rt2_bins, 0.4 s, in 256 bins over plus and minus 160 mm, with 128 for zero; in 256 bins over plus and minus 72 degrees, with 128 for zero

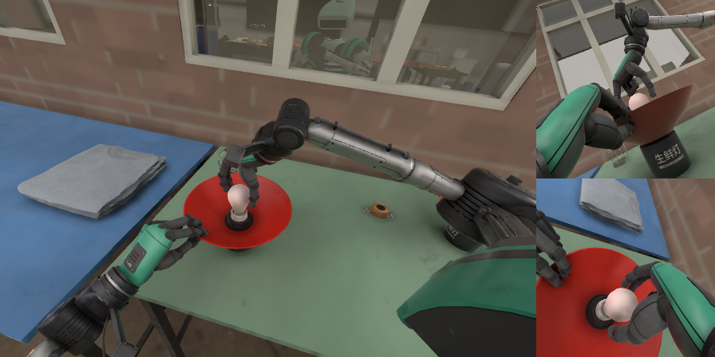R 490 -212 163, -2 -1 -100, 96 29 -2, 64, tips 15 7 124, 24 86 125, 6 86 125, -10 42 59, -22 41 53. L 458 -106 116, 29 -88 -38, -21 33 -92, 0, tips 15 -42 123, 24 -51 125, 6 -54 124, -10 -43 56, -22 -42 51. Base. Head -32 28. Camera 153 -48 488, 66 -46 -60, -52 -85 9

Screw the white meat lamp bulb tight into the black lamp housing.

0 128 128 128 129 128 207 77 128 128 128 128 128 128 128 127 129 128 127 132 128 128 131 128 128 128 128 128 128 255 128 128 128 128 128 128 128 128 128 128 128 128 128 128 128 128 128 128 128 128
